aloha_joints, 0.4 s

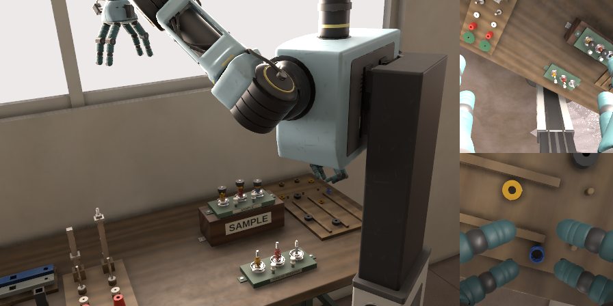R joints 4 80 -59 73 136 -42 -31, 281 -484 64, 11 41 -91, 97 -26 0, 27, tips 19 -21 109, 19 21 109, -19 22 109, -19 -22 109. L joints 131 5 -128 43 -40 101 -62, 559 115 606, 0 0 -100, 0 -100 0, 112, tips 19 66 131, 19 -66 131, -19 -66 131, -19 66 131. Torso joints 832. Base. Camera -323 847 777, 57 -73 -37, -80 -59 -5
[2.288, 0.091, -2.242, 0.745, -0.694, 1.768, -1.081, 1.00, 0.019, 0.066, 0.131, 0.019, -0.066, 0.131, -0.019, -0.066, 0.131, -0.019, 0.066, 0.131, 0.078, 1.402, -1.032, 1.283, 2.378, -0.729, -0.536, 0.24, 0.019, -0.021, 0.109, 0.019, 0.021, 0.109, -0.019, 0.022, 0.109, -0.019, -0.022, 0.109, 0.832, 0.000, 0.000, 0.000]

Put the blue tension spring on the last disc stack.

[2.288, 0.091, -2.242, 0.744, -0.694, 1.768, -1.081, 1.00, 0.019, 0.066, 0.131, 0.019, -0.066, 0.131, -0.019, -0.066, 0.131, -0.019, 0.066, 0.131, 0.114, 1.253, -1.030, 1.105, 2.313, -0.785, -0.601, 0.24, 0.019, -0.021, 0.109, 0.019, 0.021, 0.109, -0.019, 0.021, 0.109, -0.019, -0.022, 0.109, 0.832, 0.000, 0.000, 0.000]
